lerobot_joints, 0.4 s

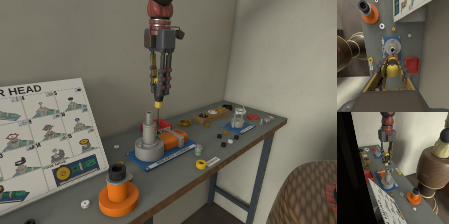R joints 15 10 27 88 0 55 -90, 586 -145 239, 0 0 -100, 96 -26 0, 31. Torso joints 264. Camera 212 401 411, 49 -80 -36, -85 -53 3
{"j1.pos": 14.9, "j2.pos": 9.5, "j3.pos": 27.3, "j4.pos": 87.7, "j5.pos": 0.4, "j6.pos": 55.2, "j7.pos": -89.8, "grip.pos": 23, "t1.pos": 263.7}

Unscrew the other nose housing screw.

{"j1.pos": 14.8, "j2.pos": 9.9, "j3.pos": 27.2, "j4.pos": 87.2, "j5.pos": 0.1, "j6.pos": 55.3, "j7.pos": -32.2, "grip.pos": 17, "t1.pos": 263.7}
